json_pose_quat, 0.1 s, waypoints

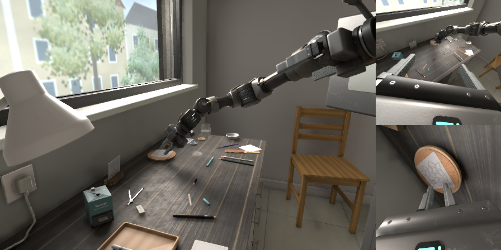R 579 -640 50, 55 -33 -77, -44 67 -60, 24. L 378 -23 440, 22 -88 -41, -97 -18 -15, 110. Camera 770 412 461, -27 -93 -26, -96 28 -1
{"right": {"position": [0.579, -0.640, 0.050], "rotation": [0.217, -0.310, 0.887, -0.263], "gripper": 0.024}, "left": {"position": [0.378, -0.023, 0.440], "rotation": [0.296, 0.617, -0.570, 0.455], "gripper": 0.110}}

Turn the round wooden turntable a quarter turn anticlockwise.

{"right": {"position": [0.581, -0.642, 0.044], "rotation": [0.217, -0.315, 0.885, -0.265]}, "left": {"position": [0.378, -0.023, 0.439]}}
